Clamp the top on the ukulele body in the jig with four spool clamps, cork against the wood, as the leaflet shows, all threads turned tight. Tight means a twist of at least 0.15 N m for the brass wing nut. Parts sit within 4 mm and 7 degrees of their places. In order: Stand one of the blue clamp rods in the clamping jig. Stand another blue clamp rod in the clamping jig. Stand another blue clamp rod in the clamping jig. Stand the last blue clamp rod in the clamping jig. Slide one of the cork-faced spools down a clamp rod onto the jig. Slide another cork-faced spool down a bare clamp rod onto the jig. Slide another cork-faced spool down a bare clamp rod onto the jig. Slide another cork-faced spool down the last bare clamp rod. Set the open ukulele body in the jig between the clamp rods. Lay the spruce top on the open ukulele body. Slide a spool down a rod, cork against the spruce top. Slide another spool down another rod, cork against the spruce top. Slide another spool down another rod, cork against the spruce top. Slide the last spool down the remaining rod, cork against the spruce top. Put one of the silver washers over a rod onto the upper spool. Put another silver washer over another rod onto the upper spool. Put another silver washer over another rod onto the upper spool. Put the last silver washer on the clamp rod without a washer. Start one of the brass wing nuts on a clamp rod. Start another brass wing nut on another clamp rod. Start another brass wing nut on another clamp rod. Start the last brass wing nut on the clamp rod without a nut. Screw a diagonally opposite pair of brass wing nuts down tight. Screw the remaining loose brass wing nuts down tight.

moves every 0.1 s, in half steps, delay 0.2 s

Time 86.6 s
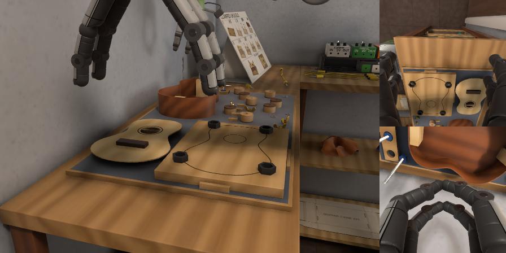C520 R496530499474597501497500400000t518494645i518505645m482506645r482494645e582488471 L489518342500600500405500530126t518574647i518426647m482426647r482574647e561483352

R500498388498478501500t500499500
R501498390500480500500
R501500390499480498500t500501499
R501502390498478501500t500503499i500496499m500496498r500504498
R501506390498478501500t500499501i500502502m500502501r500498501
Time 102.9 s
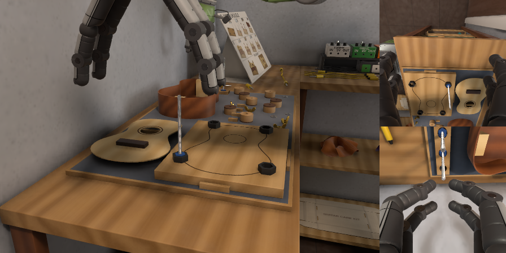C520 R507535536476597508470500405017t518484647i518516646m482516646r482483647e584488486 L489518342500600500405500530126t518574647i518426647m482426647r482574647e561483352

hold
hold
hold
R501500498
hold
hold
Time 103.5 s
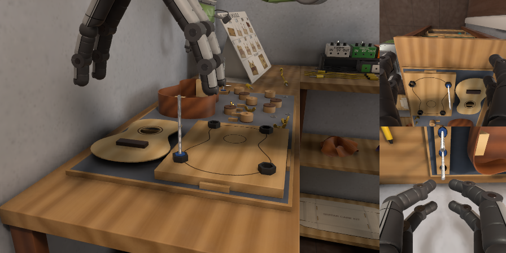C520 R506535535475597508470500405017t518484647i518516646m482516646r482483647e584488485 L489518342500600500405500530126t518574647i518426647m482426647r482574647e561483352

hold
R503516497498502501500
R503536497
R504550499
R502552499
R502548499
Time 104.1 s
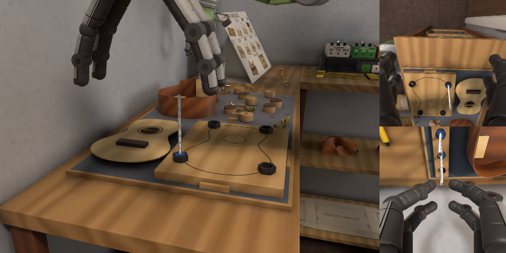C520 R507539535475597507469499405017t518484647i518516646m482516646r482483647e584489485 L489518342500600500405500530126t518574647i518426647m482426647r482574647e561483352

R504540499
R504524499
hold
hold
hold
